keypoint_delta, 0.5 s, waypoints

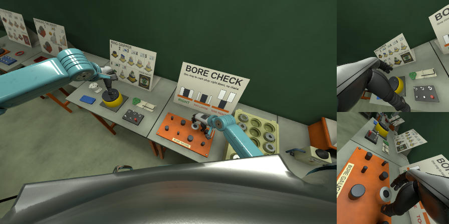R 184 676 327, 1 100 1, -56 0 83, 56, tips 15 11 124, 21 83 125, 4 82 126. L -257 415 400, 0 100 0, 11 0 -99, 96, tips 15 12 123, 21 -106 124, 4 -106 125. Base. Camera 1622, 0 85 53, 100 0 0

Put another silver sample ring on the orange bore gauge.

R614476385457500490540500507t499500500i500500500m500500500 L500499499500501501500501501 B500500500
